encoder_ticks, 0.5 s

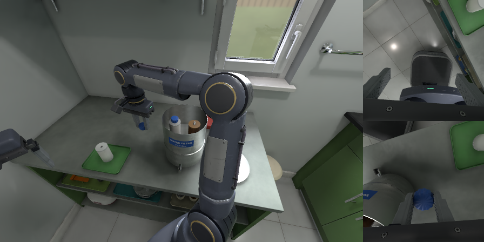R joints -6 17 5 82 -21 86 -103, 460 -229 240, -1 0 -100, 90 45 -1, 32. L joints -27 18 2 75 -18 96 28, 429 122 312, 0 0 -100, 0 -100 0, 110. Torso joints 411. Base. Head -43 42. Camera 34 -57 652, 55 -50 -67, -68 -74 0
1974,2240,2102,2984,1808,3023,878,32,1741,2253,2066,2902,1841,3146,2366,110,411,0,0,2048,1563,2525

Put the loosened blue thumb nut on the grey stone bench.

1964,2358,2066,3095,1791,2796,1112,22,1741,2253,2066,2903,1841,3146,2366,110,411,0,0,2048,1563,2525
